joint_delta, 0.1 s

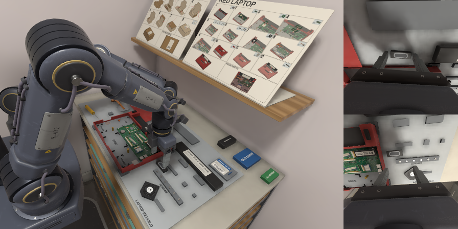R joints -7 20 -7 109 -23 53 14, 423 -236 103, 1 0 -100, 1 -100 0, 68. L joints -19 69 14 54 -33 70 35, 584 -47 29, 0 0 -100, -9 -100 0, 70. Torso joints 458. Base. Camera 134 -632 620, 53 64 -55, 81 -58 10

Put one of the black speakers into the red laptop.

L501502499503499495501500 B500500500
